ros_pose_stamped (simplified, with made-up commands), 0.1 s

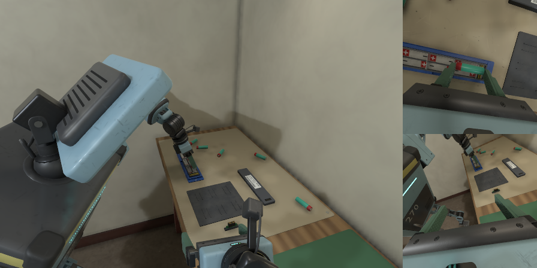R 465 -64 247, -29 82 -49, 96 27 -10, 110. L 374 484 60, 32 10 -94, 33 -94 2, 64. Base. Camera 455 -368 623, -4 90 -44, 100 3 -2
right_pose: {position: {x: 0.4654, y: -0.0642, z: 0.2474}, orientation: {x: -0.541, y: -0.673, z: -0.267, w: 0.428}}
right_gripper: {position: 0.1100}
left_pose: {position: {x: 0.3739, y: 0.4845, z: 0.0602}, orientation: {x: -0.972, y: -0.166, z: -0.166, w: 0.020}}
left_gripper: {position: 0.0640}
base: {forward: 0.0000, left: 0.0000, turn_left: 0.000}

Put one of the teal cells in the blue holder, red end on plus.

right_pose: {position: {x: 0.4654, y: -0.0640, z: 0.2473}, orientation: {x: -0.541, y: -0.673, z: -0.267, w: 0.428}}
left_pose: {position: {x: 0.3739, y: 0.4896, z: 0.0565}, orientation: {x: -0.972, y: -0.166, z: -0.167, w: 0.025}}
left_gripper: {position: 0.0554}
base: {forward: 0.0000, left: -0.0001, turn_left: 0.000}
